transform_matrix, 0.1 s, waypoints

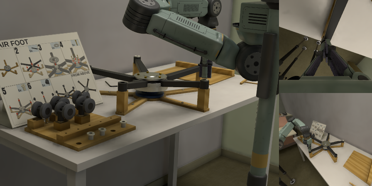R 491 -169 145, 0 -2 -100, 33 -94 2, 0. Base. Camera -387 1250 513, 62 -74 -26, -76 -65 3
matrix: 0.943 0.331 -0.001 0.491 0.331 -0.943 -0.019 -0.169 -0.008 0.018 -1.000 0.145; gripper: 0.000
base: 0.000 0.000 0.000

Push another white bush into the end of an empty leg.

matrix: 0.943 0.332 -0.002 0.493 0.332 -0.943 -0.020 -0.154 -0.008 0.018 -1.000 0.153; gripper: 0.034
base: 0.000 0.001 0.000
